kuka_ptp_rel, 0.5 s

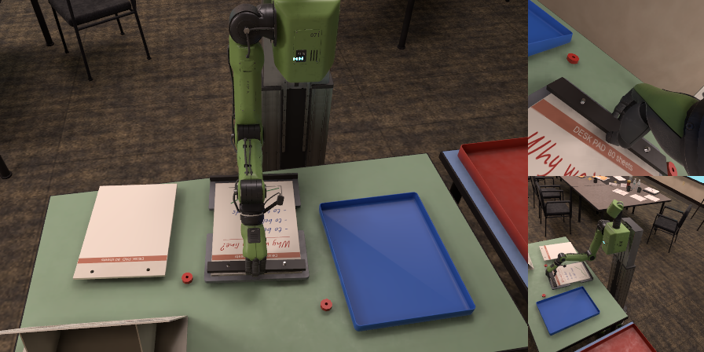R joints 13 1 91 -67 -3, 560 -167 47, 0 -5 -100, 100 3 0, 26, tips 15 24 124, 20 66 125, 3 65 125, -12 64 122. Torso joints 723. Base. Camera 1314 -179 1170, -70 3 -71, 5 100 -1

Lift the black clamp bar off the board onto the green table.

PTP_REL {A1 1.32, A2 0.00, A3 3.90, A4 -5.21, A5 -0.03}
GRIP(11.2)
